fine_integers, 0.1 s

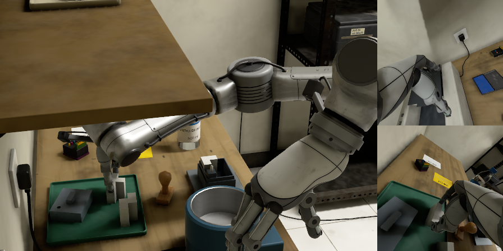R 654 -645 59, 0 0 -100, -59 -81 0, 38, tips 12 10 134, 16 81 136, 7 47 76, -11 44 68. L 673 -27 318, 0 0 -100, -100 0 0, 104, tips 9 10 133, 25 -112 135, 6 -113 135, -11 -113 131. Base. Camera 1039 397 773, -44 -77 -47, -87 49 0
65360,-64485,5897,29858,-9700,46,3776,1189,993,13428,1611,8077,13578,682,4701,7607,-1080,4387,6751,67260,-2698,31786,22216,-22213,-45,10370,877,993,13309,2491,-11244,13485,647,-11259,13531,-1139,-11323,13129,0,0,0

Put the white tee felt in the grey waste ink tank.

65354,-64516,7126,29859,-9705,43,3345,1189,1393,13328,1623,7843,13560,680,4703,7598,-1082,4389,6741,67272,-2688,31780,22211,-22207,-41,10370,877,992,13309,2491,-11244,13485,647,-11259,13531,-1140,-11323,13129,-5,13,-2
